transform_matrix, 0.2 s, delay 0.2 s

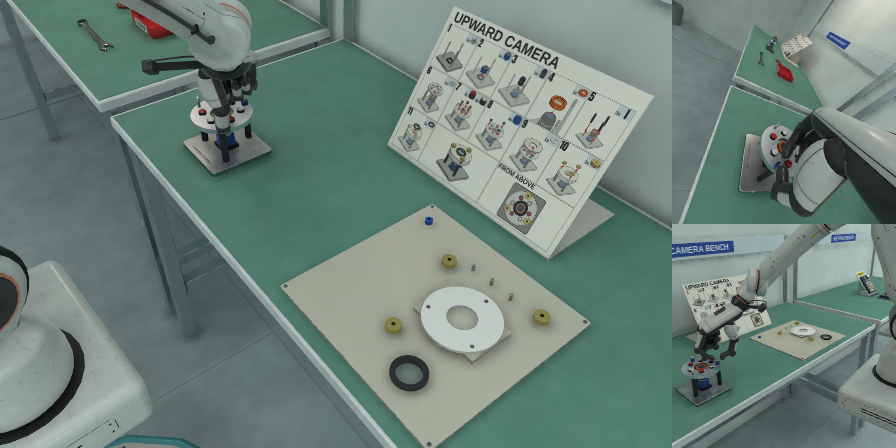R 567 310 99, 4 7 -100, 49 87 8, 5, tips 24 47 155, 26 84 157, 9 62 98, -14 58 88, -31 57 80. Camera 101 -565 720, 48 56 -68, 76 -65 0
matrix: -0.872 0.487 0.043 0.567 0.489 0.869 0.073 0.310 -0.002 0.085 -0.996 0.099; gripper: 0.005; thumb: 0.024 0.047 0.155; index: 0.026 0.084 0.157; middle: 0.009 0.062 0.098; ring: -0.014 0.058 0.088; little: -0.031 0.057 0.080

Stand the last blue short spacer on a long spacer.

matrix: -0.891 0.451 0.042 0.580 0.453 0.888 0.074 0.279 -0.004 0.085 -0.996 0.121; gripper: 0.011; thumb: 0.024 0.044 0.155; index: 0.025 0.089 0.157; middle: 0.008 0.062 0.104; ring: -0.014 0.058 0.092; little: -0.030 0.056 0.084
